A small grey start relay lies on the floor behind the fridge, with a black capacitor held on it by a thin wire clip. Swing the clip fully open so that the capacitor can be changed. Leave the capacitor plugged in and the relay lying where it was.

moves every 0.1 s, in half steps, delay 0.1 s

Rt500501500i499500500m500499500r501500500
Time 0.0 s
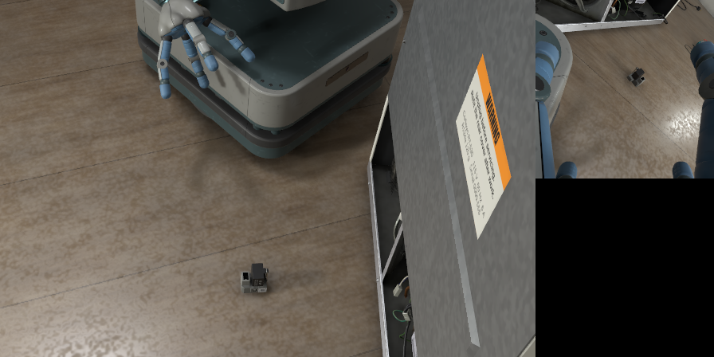C552 R489772527546554430412518456161t500407658i593500658m500593658r407500658e451668587

R498504491500496506500t500509500i492500500m500492500r508500500
R494510476498488515500t500507503i489500504m500489504r511500504
R491518460496480522500t500504500i496500500m500496500r504500500
R491524447495476528500t500509499i491500499m500491499r509500499
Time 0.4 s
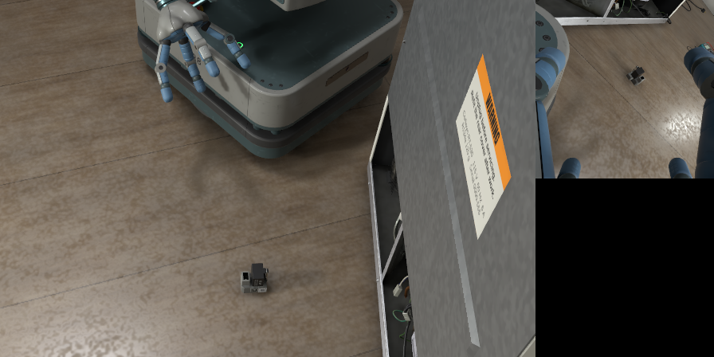C552 R488773525546556431413513453154t500413659i587500659m500587659r413500659e451668583

R491526438494476529500t500507498i494500498m500494498r506500498
R492526433494474529500t500509499i492500499m500492499r508500499
R494526433494472529500t500511499i491500499m500491499r509500499
R499526432493472528500t500511500i490500500m500490500r510500500
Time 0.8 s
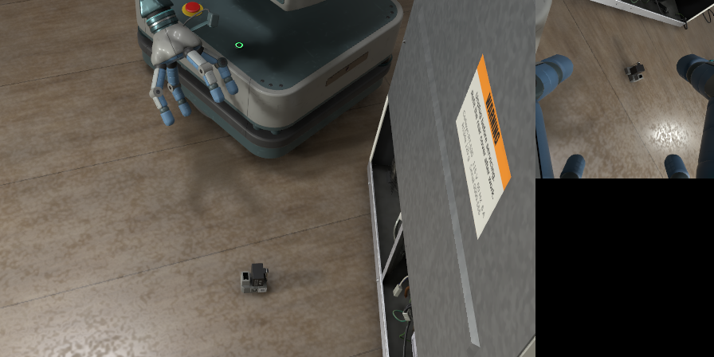C552 R486779511547563438425492435134t500424658i577500658m500577658r423500658e451669565

R502526432493472528500t500512500i489500500m500489500r511500500
R504526432493472525500t500512500i489500500m500489500r511500500
R507526435493472525500t500512500i489500500m500489500r511500500
R510526435493472525500t500512500i489500500m500489500r511500500
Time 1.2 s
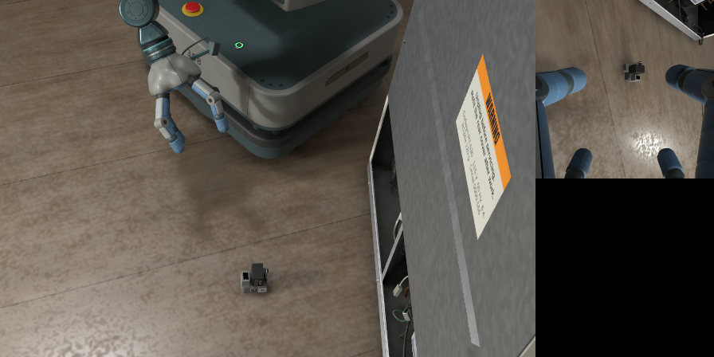C552 R487785497547569445443476421105t500440657i564500658m500564658r436500658e454672546

R511526434490470525500t500512500i489500500m500489500r511500500
R514526434490470525500t500512500i488500500m500489500r511500500
R517526437491470524500t500512500i488500500m500488500r512500500
R520528437492470521500t500512500i488500500m500488500r512500500
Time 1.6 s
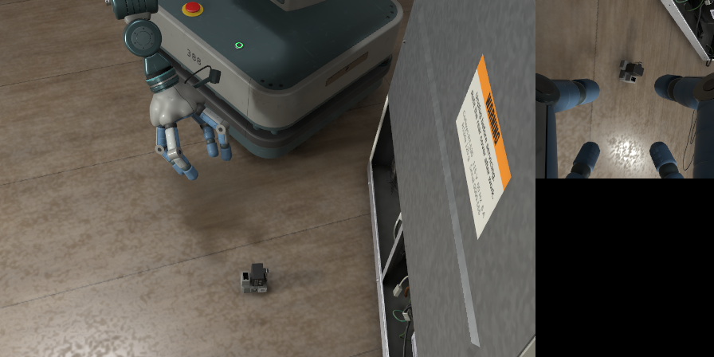C552 R489790485546573450464464414080t500453658i552500658m500553658r447500658e461675530

R520530437492470521500t500512500i487500500m500487500r513500500
R522530440490468522500t500506500i487500499m500487499r513500499
R524532442489468521500t500505500i487500500m500487500r513500500
R525534443489468521500t500505500i493500500m500493500r507500500
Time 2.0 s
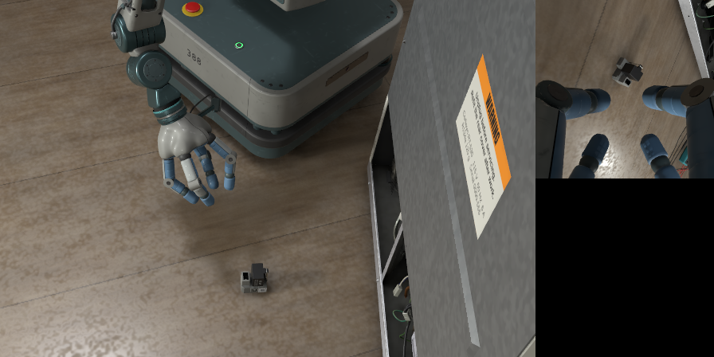C552 R494797470545578456494454412049t500468658i535500658m500536658r464500658e469679517

R528536444490468519500t500505500i494500500m500494500r506500500
R528536446489468518500t500502499i496500498m500496498r504500498
R530540450489468518500t500508497i486500495m500486495r514500495
R530542452487468519500t500503500i496500500m500496500r504500500
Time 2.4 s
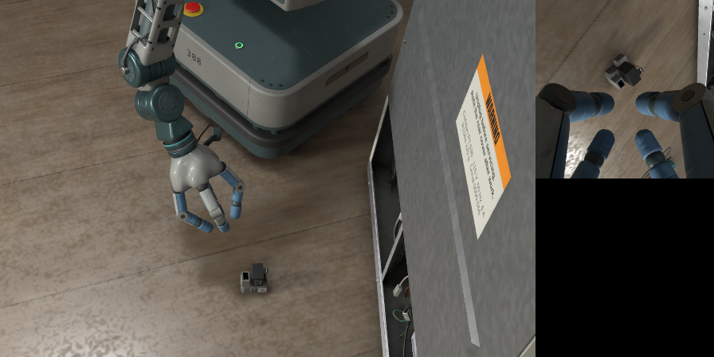C552 R499805459545580461522448417036t500473657i527500657m500528657r472500657e476686506

R528540456488466516500t500506498i491500497m500491497r509500497
R526538463488466516500t500497501i504500502m500504502r496500502
R520532472488470516500t500505498i492500497m500492497r508500497
R517524480488474513500t500497502i504500502m500503502r497500502
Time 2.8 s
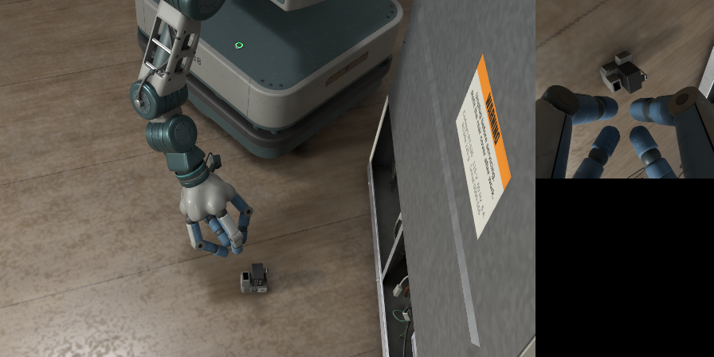C552 R505814450545582465547445431026t500477656i521500656m500521656r479500656e484695499

R509514486491482508500t500503499i495500498m500495498r505500498
Rt500497502i506500503m500506503r494500503
R502500499498498501500m500505502r495500502
R500500500i505500502
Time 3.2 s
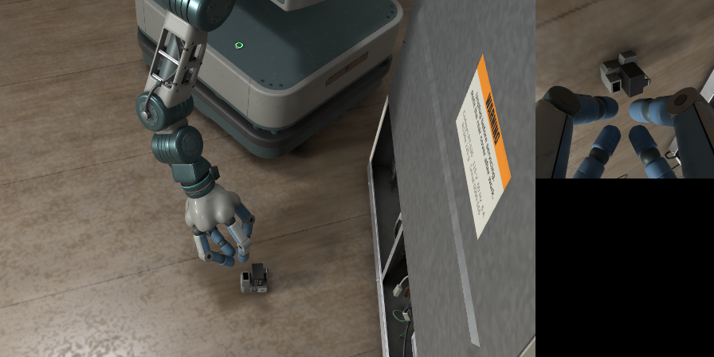C552 R507816448544583466557445439023t500478656i519500655m500519655r481500655e486699497

hold
R500500497
R509504486501496502500
R521512476501492502500
R530526476
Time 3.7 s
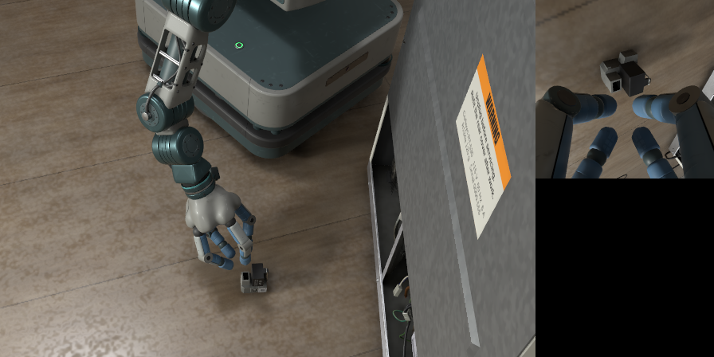C552 R507817448544583466557445440030t500476658i524500657m500524657r476500657e487699496

R529534482
R525534489
R517528493
R509522495
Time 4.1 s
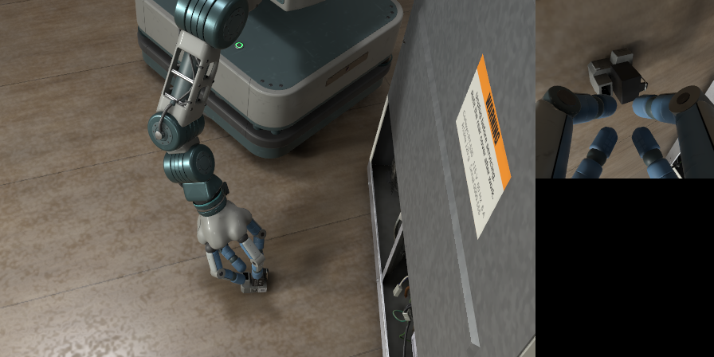C552 R514823443545584468560446441030t500476658i524500657m500524657r476500657e492706494

R506516498
R500510500
R500506500t500497500i504500500m500503500r497500500
R504506499499502511500
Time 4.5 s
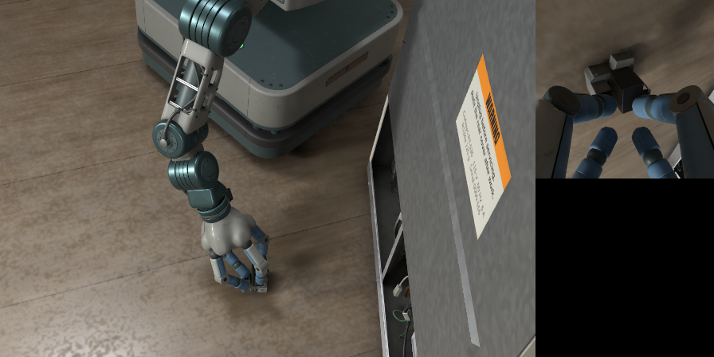C552 R515826442545583468560445441030t500476658i524500657m500524657r476500657e493710494

R510504496497502521500t500495500i508500501m500506500r495500500
R514502495499502523500t500494500i509500502m500504500r496500500
R513504497499500520500t500490500i513500502m500507500r493500500
R513504497497500518500t500489501i515500503
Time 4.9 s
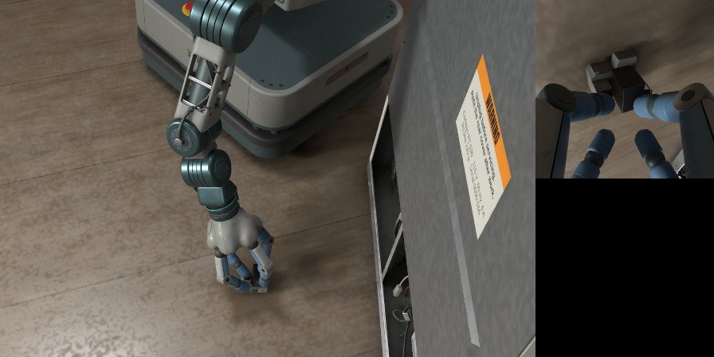C552 R516826441536587467564451441038t500473657i526500655m500529657r471500657e499705491

R513504497497502521500t500487501i518500503m500507500r493500500
R516506497497502524500t500487501i518500503m500505500r495500500
R517510498497500527500t500485501i520500502m500507500r493500500
R517512501497500530500t500485502i521500503
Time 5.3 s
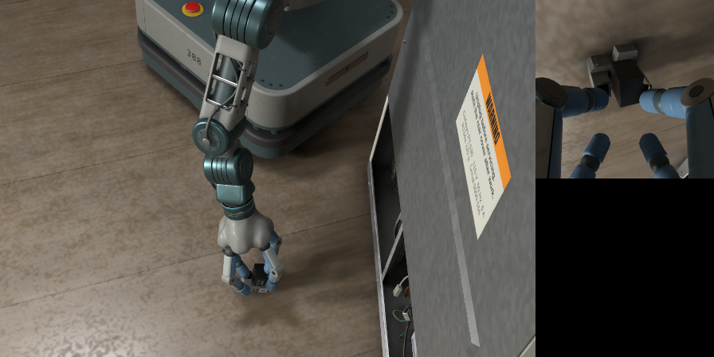C552 R518825440525590465569458441052t500465656i533500656m500536657r464500657e508700488

R517516501498500531500t500484501i522500502m500506500r494500500
R515520502497500532500t500485502i521500503
R516512497495500534500t500488501i507500500m500505500r495500500
R514514501497502532500i494500500r496500500
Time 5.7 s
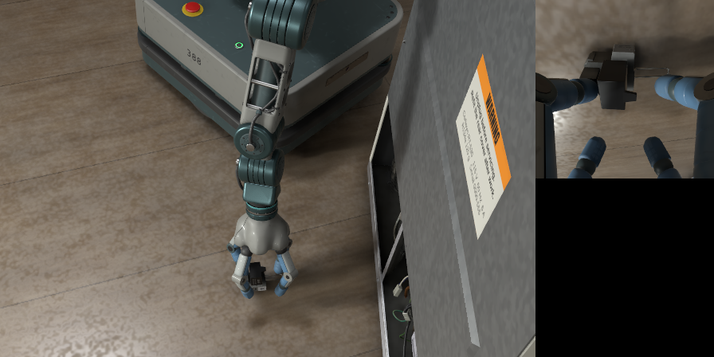C552 R521827439504593463577474442073t500451657i555500658m500543657r457500657e523698486

R514514501495502531500t500491501i493500500m500505500r495500500
R511514501497500530500r496500500
R510512499497500527500t500493500i500500499m500505500r495500500
R507510499497500521500t500496500
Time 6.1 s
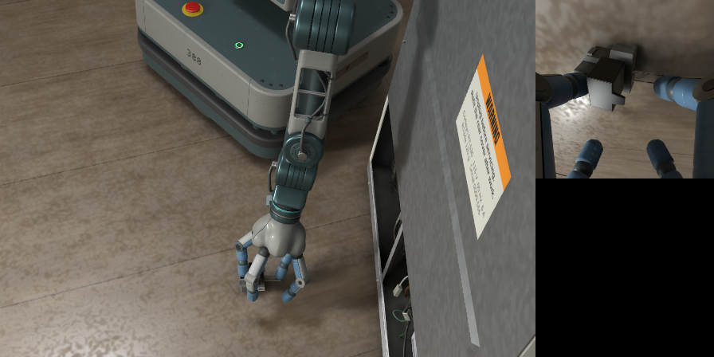C552 R523828439486591461581488443084t500445657i551500658m500547657r453500657e539701486

R507506499498500515500t500496500i503500500m500505500r495500500
R503502500498502510500t500499500
R503496500t500498500i505500500m500504500r496500500
R500484500t500499500i505500500
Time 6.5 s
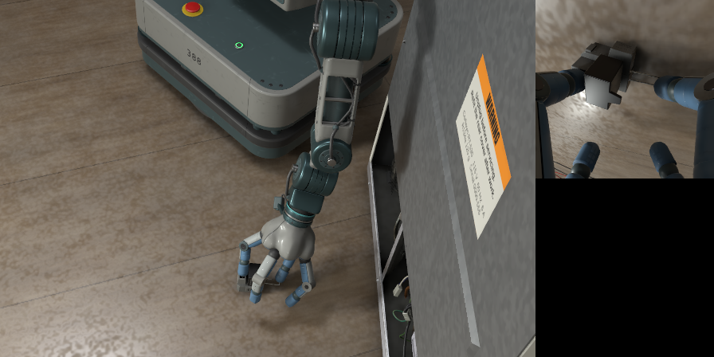C552 R524830438473587460582499443094t500440657i552500657m500553657r447500657e548705487

R500470506499500498500t500499500i508500500m500506500r494500500
R500454530494500490500t500501500i505500500r495500500
R502448551490500482500t500499500i505500500m500506500r494500500
R501458555488500481500
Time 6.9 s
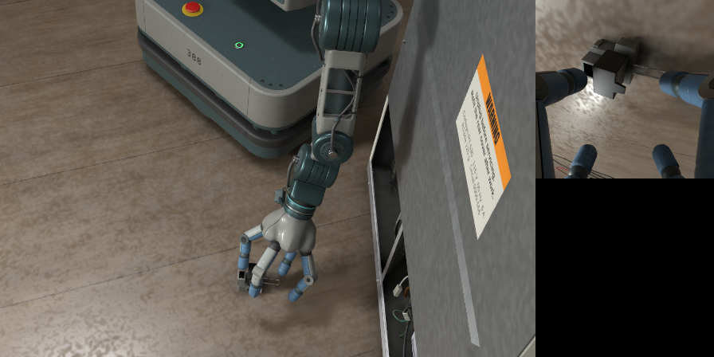C552 R524824441475587458582496442100t500439657i559500657m500558657r442500657e547698486

R501476547491498484500
R500490527
hold
hold
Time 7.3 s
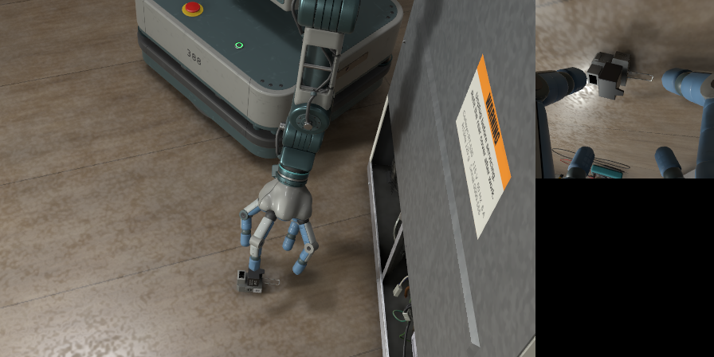C552 R525817450484587453581484443104t500438657i561500657m500561657r439500657e538689487

R498496501499500498500t500499500i502500500m500501500r499500500
R499480511494500490500t500487500i513500500m500513500r487500500
R498460525489500478500t500476500i525500500m500525500r475500500
R496440538485500474500t500472500i529500500m500529500r471500500
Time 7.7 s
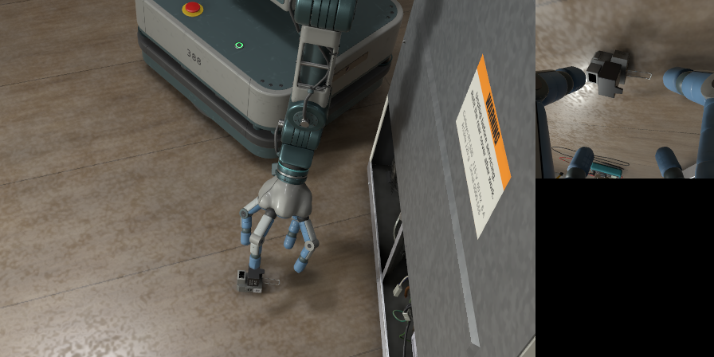C552 R525816451486586451581481444111t500434658i565500658m500564658r436500658e536688487

R497426545485500474500
R496426544490500482500
R498436537
R503456527
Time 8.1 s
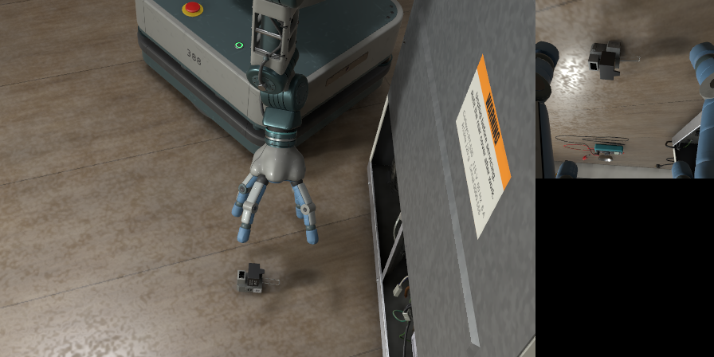C552 R525802459499582443576464446161t500406658i593500658m500593658r407500658e516678490

R502472517
R501488507
R500496503
hold
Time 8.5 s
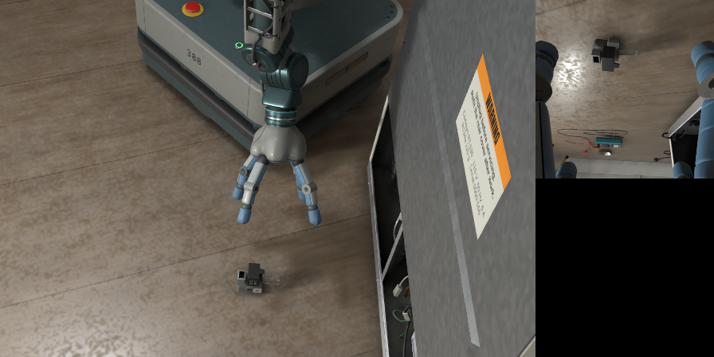C552 R525795463500582443576463446161t500406658i594500657m500594658r406500658e513672492

hold
hold
hold
hold
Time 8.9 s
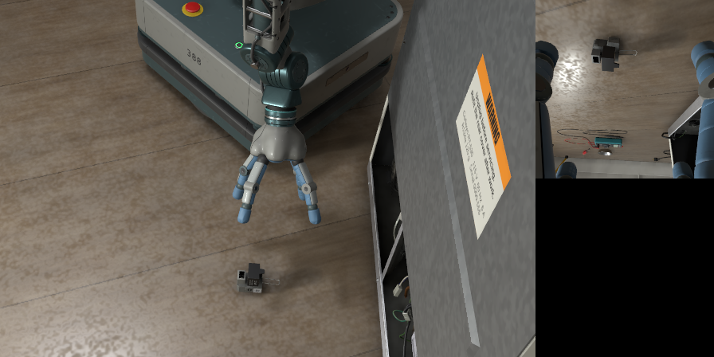C552 R525795463500582443576462446161t500406658i594500657m500593658r406500658e513672492

hold
hold
hold
hold
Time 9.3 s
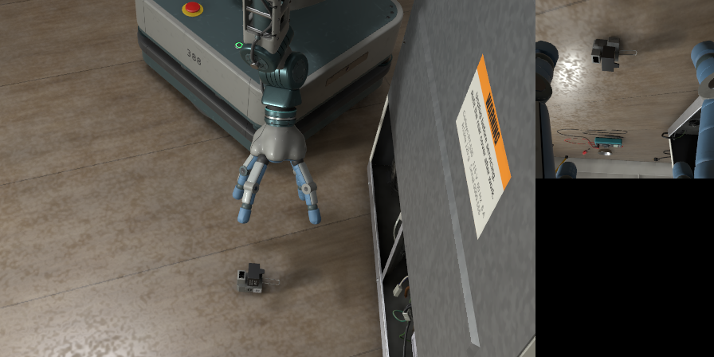C552 R525795463500582443576462446161t500406658i594500657m500593658r406500658e513672492

done
